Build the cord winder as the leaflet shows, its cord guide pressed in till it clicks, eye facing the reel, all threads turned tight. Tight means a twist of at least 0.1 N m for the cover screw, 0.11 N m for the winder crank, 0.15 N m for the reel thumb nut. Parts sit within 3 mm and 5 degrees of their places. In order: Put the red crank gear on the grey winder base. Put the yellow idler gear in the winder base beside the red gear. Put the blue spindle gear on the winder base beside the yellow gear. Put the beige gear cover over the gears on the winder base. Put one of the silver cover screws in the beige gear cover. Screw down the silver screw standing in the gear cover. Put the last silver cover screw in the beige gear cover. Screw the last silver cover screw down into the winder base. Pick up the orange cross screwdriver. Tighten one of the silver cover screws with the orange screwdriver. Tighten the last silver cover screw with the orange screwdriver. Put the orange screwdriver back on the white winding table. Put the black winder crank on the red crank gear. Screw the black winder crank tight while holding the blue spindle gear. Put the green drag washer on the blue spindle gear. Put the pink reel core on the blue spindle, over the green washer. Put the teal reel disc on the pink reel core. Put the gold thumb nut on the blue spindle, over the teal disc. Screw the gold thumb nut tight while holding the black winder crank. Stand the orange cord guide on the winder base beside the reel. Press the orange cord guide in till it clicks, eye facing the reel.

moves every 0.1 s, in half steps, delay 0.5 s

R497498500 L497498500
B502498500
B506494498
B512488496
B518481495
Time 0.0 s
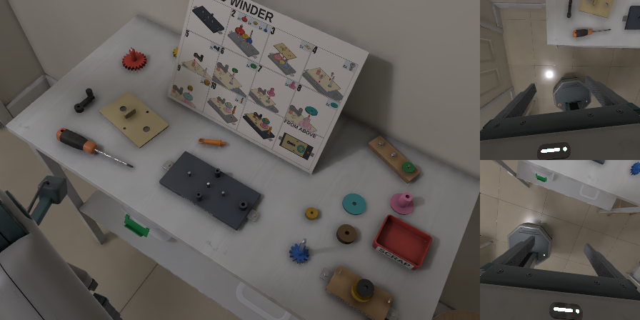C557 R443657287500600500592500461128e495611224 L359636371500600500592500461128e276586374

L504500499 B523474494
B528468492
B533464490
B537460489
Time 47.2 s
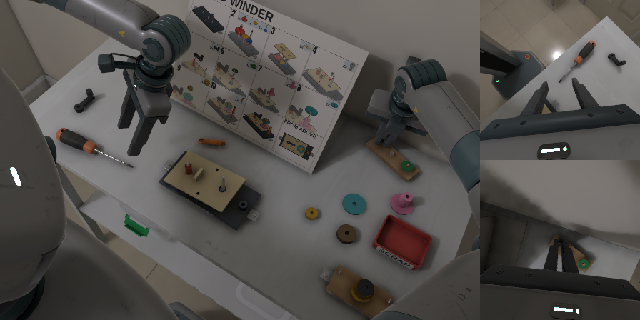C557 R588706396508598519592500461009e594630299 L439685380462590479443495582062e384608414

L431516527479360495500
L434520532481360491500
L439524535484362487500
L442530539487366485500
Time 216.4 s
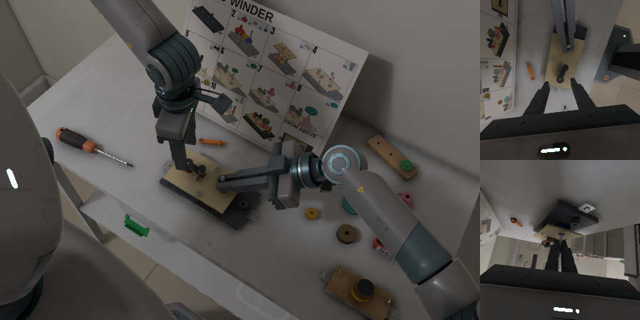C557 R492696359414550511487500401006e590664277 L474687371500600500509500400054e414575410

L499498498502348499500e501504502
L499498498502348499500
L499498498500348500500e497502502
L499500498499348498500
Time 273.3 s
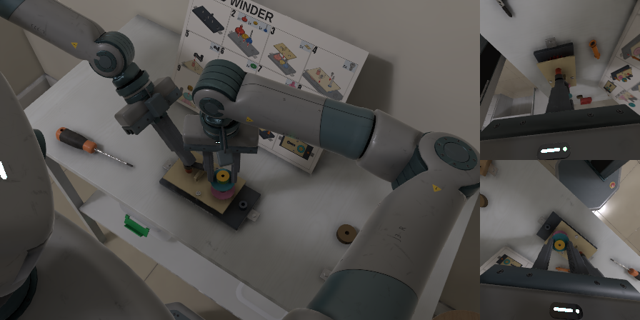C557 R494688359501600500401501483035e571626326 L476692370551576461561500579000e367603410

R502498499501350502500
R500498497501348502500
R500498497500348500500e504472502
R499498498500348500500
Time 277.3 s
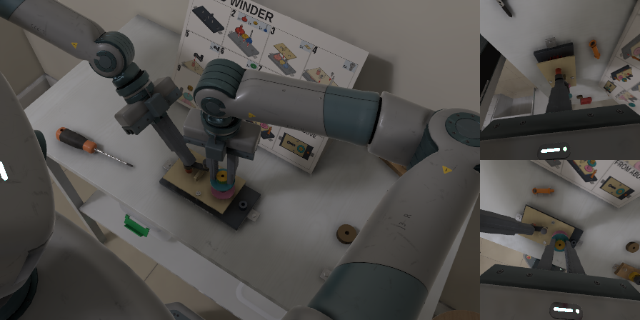C557 R494688359500600500588500452025e572617327 L476692370551576461561500579000e367603410

R499500498501650502500
R499500498500652500500
R499500498500652500500
R499500498501652502500
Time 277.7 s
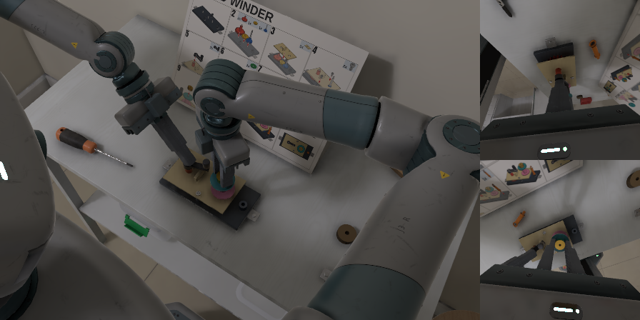C557 R494688359500600500515500401025e572620327 L476692370551576461561500579000e367603410

R499500498501652502500
R499500498501652502500
R499500498501652502500
R499498498501652502500
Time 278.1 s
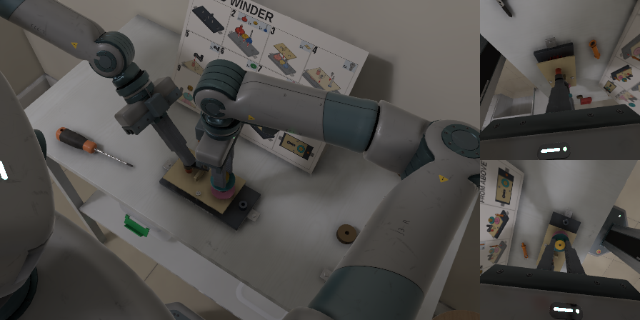C557 R494688359501600500446500416025e571622327 L476692370551576461561500579000e367603410

R499498498501652502500
R499498498501652502500
R500498497501652502500
R499498498501652502500
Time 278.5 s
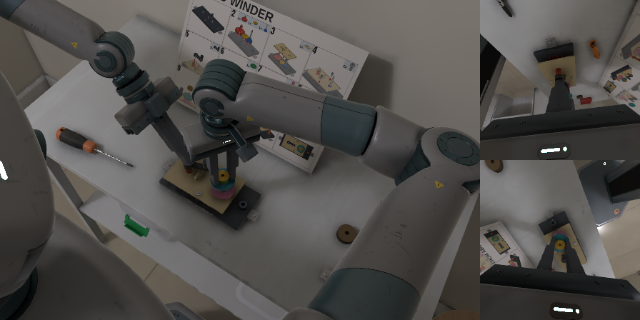C557 R494688359501600500402501482025e571626326 L476692370551576461561500579000e367603410

R499498498501650502500
R499498498501644502500e497526495
R500498500501606502500
hold
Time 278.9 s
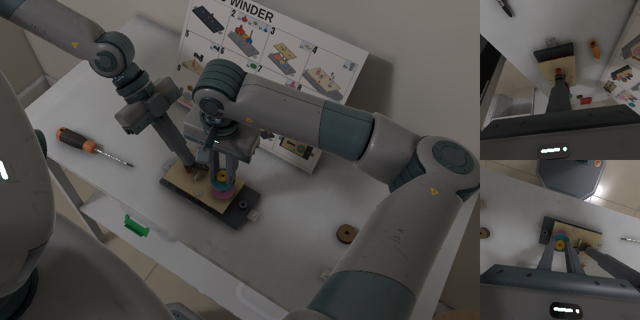C557 R494688359501600500426501567025e570631325 L476692370551576461561500579000e367603410

hold
R502498499502510499500
hold
hold
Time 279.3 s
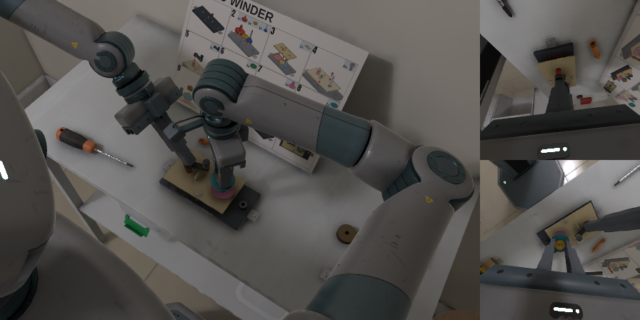C557 R494688359500600500493500600025e569635325 L476692370551576461561500579000e367603410

hold
R502498499501500502511
hold
R500500497
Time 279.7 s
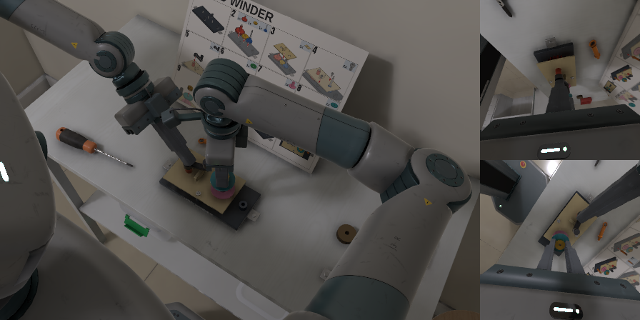C557 R494688359500600499504501600025e569636325 L476692370551576461561500579000e367603410

hold
R500500497502492499500
R500498497502454499500
R500498497500410500500
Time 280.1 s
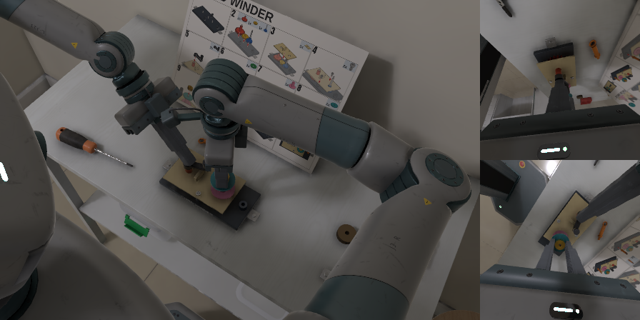C557 R494688359500600500505500600036e570636324 L476692370551576461561500579000e367603410

R499498498500376500500
R502498499500358500500
R502498499500352500500
R500498497500350500500
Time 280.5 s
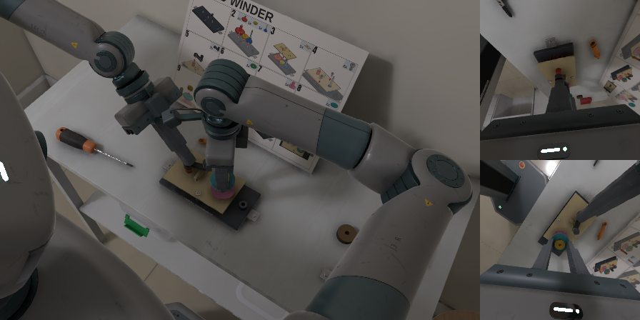C557 R494688359500600500499500600036e570636324 L476692370551576461561500579000e367603410

R500498497500348500500
R500500497500348500500
R500500497500348500500
R502498499500348500500
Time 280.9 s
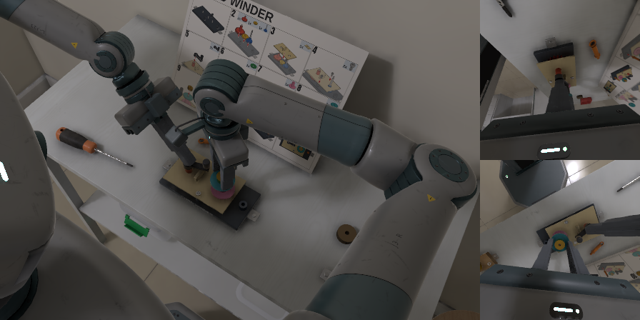C557 R494688359500600500442500582036e570631325 L476692370551576461561500579000e367603410

R500498497500348500500
R500498497500348500500
R500498497500348500500
R500498497500348500500e504472502
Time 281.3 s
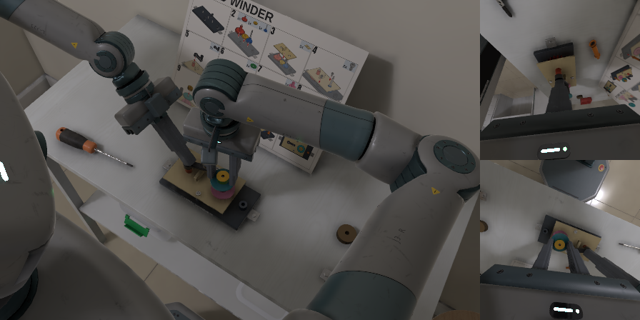C557 R494688359500600500400500503036e571627326 L476692370551576461561500579000e367603410

R502498499500348500500
R502500499500350500500
R502498499500350500500
R499498498498348501500
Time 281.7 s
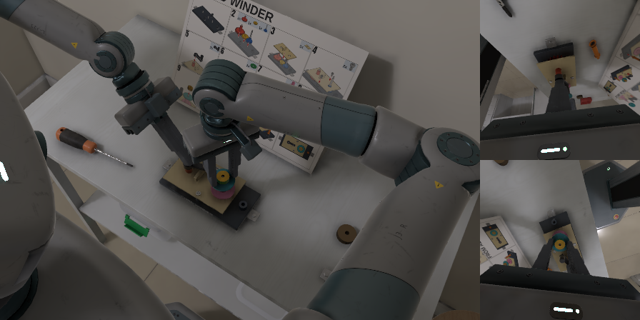C557 R494688359501600500430501429036e571624326 L476692370551576461561500579000e367603410

R500498497498348501500
R500498497500348500500
R500500497500348500500
R500500497500348500500
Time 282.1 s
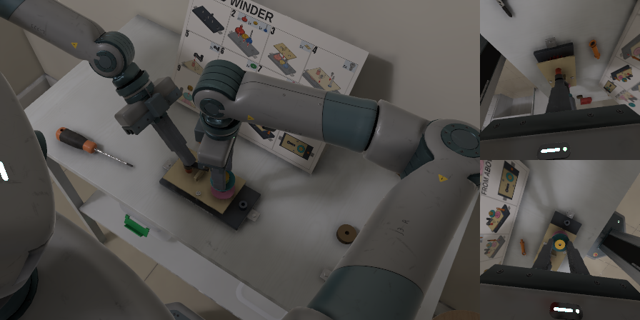C557 R494688359500600501504501400036e572620327 L476692370551576461561500579000e367603410

R500500497500348500500
R502498499500348500500
R500498500500348500500
R499498498500348500500e500478503
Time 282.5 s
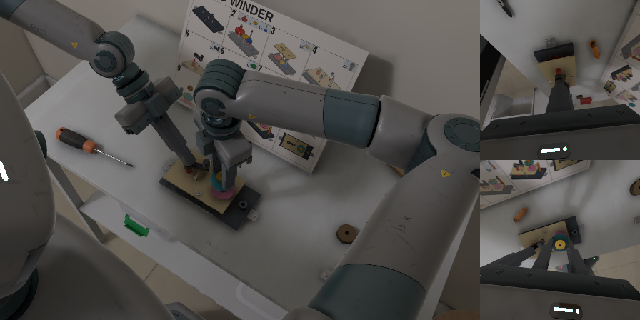C557 R494688359500600500569500427036e572617327 L476692370551576461561500579000e367603410

R500498497500348500500
R500498497500356500500
R500498497500394500500
hold
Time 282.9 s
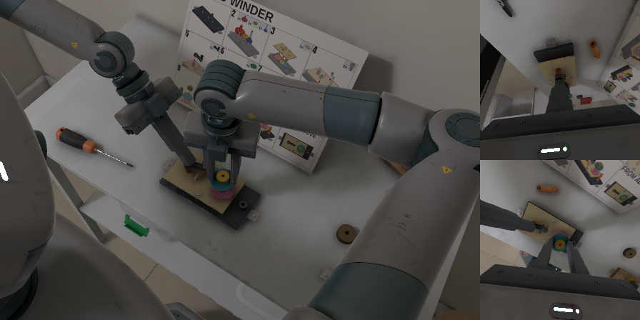C557 R494688359500600500600500501036e572614327 L476692370551576461561500579000e367603410

hold
hold
hold
hold
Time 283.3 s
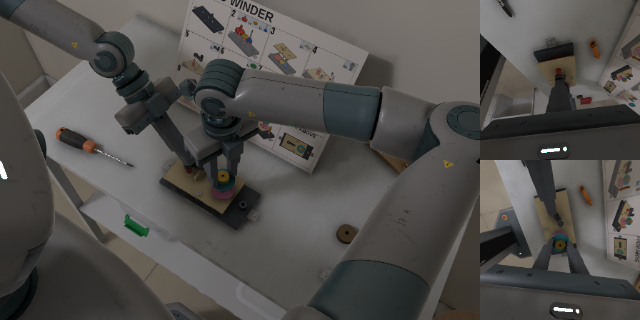C557 R493688359500600500569500572036e572611328 L476692370551576461561500579000e367603410

R502500499
R502502499500500500464
hold
hold
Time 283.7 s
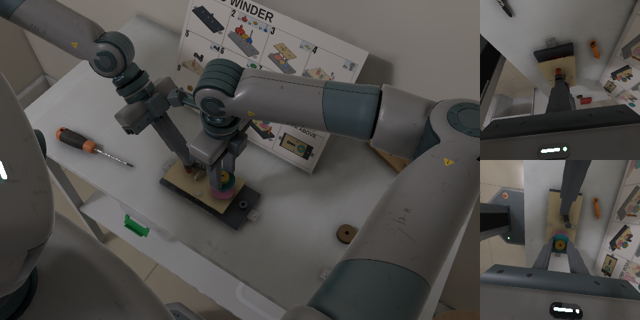C557 R493688359500600500555500583036e572611328 L476692370551576461561500579000e367603410

hold
hold
R503502498
R503504498502508499500
R503504498502546499500
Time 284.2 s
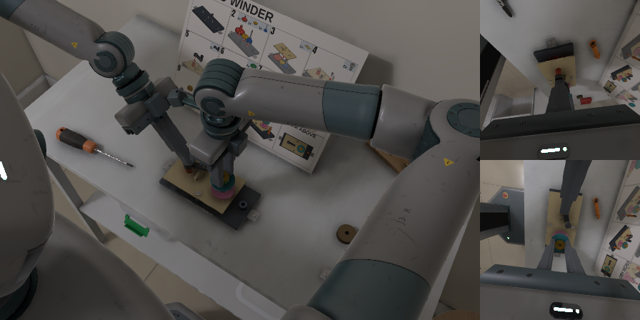C557 R494688359500600499555500583025e572611328 L476692370551576461561500579000e367603410

R502504499502590499500
R502504499500624500500
R502504499500642500500
R500504497500650500500
R500504497502652499500
R500504497502652499500
R500504497500654500500e499520498
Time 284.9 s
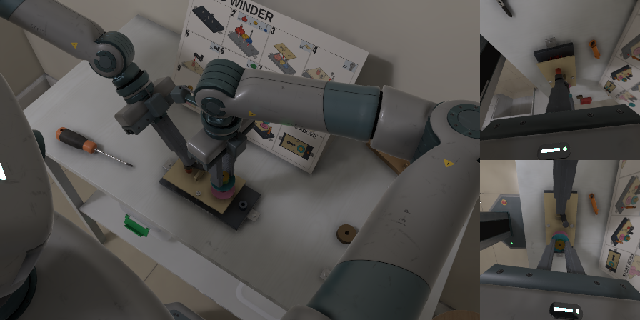C557 R494688359500600500575500566025e572613327 L476692370551576461561500580000e367603410

R500504497500654500500
R500504497500654500500
R500504497501652502500
R500504497501652502500
